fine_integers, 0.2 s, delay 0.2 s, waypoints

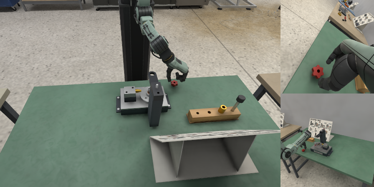R 518 141 61, 1 0 -100, 17 99 0, 32, tips 19 21 149, 20 91 150, 8 53 89, -13 48 79. Base. Camera 1158 -185 677, -67 12 -73, 16 99 2
51809,14115,6121,2682,31226,-28,3244,1913,2055,14873,1977,9126,14976,783,5293,8944,-1334,4842,7909,0,0,0

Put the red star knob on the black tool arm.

50625,14309,3121,2682,31219,-22,3429,1940,1913,14846,1901,9277,14942,780,5232,8879,-1334,4844,8023,-16,0,2
